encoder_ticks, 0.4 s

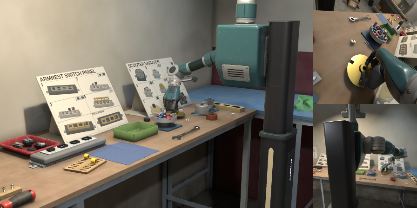R joints 74 47 -99 56 129 -79 -112, 542 -287 18, -1 -1 -100, -35 94 0, 12, tips 17 27 107, 17 64 109, 7 44 63, -10 42 56, -22 41 51. Torso joints 728. Base. Camera -605 1492 515, 57 -80 -21, -82 -58 0
2895,2585,923,2683,3517,1152,769,12,17,27,107,17,64,109,7,44,63,-10,42,56,-22,41,51,728,0,0,2048

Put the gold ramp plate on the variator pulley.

2985,2638,915,2794,3518,1129,865,0,19,42,99,21,48,99,7,45,63,-10,43,56,-21,41,51,727,0,0,2048
